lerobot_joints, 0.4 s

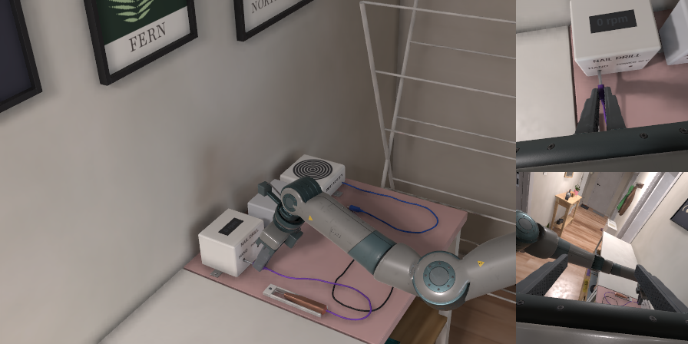R joints 85 18 -40 132 -88 60 6, 352 126 1300, -8 95 -29, 93 18 31, 128. L joints 55 43 -30 62 46 -78 -169, 805 568 847, 46 9 -89, 19 -98 0, 11. Torso joints 657. Camera -134 1446 1890, 62 -59 -52, -71 -70 -6
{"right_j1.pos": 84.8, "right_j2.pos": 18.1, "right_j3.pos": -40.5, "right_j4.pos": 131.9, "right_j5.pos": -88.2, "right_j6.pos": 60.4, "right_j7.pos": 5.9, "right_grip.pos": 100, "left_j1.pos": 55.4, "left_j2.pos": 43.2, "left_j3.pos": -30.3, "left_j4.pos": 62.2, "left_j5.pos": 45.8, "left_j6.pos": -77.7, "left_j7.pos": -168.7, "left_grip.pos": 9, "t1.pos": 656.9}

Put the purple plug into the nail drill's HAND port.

{"right_j1.pos": 84.8, "right_j2.pos": 18.1, "right_j3.pos": -40.5, "right_j4.pos": 131.7, "right_j5.pos": -88.1, "right_j6.pos": 60.4, "right_j7.pos": 5.8, "right_grip.pos": 100, "left_j1.pos": 59.9, "left_j2.pos": 40.4, "left_j3.pos": -32.4, "left_j4.pos": 53.7, "left_j5.pos": 45.6, "left_j6.pos": -75.0, "left_j7.pos": -172.1, "left_grip.pos": 0, "t1.pos": 656.0}
